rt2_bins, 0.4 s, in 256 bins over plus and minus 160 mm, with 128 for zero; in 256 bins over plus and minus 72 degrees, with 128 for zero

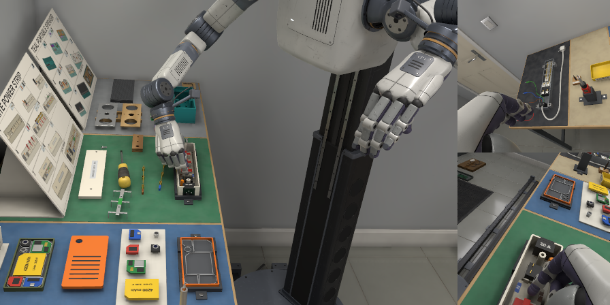R 336 -184 35, -34 15 -93, 54 84 -6, 8, tips 15 31 124, 15 63 126, 7 45 65, -9 41 59, -22 41 53. L 429 455 466, 0 0 -100, -100 0 0, 96, tips 15 12 123, 21 -106 124, 4 -106 125, -13 -107 122, -28 -104 102. Base. Camera 1131 881 846, -58 -65 -49, -78 62 10

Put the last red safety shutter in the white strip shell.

0 128 128 128 128 128 128 207 128 125 128 128 128 128 127 128 130 128 128 131 128 127 131 128 128 128 128 128 128 0 128 128 128 128 128 128 128 128 128 128 128 128 128 128 128 128 128 128
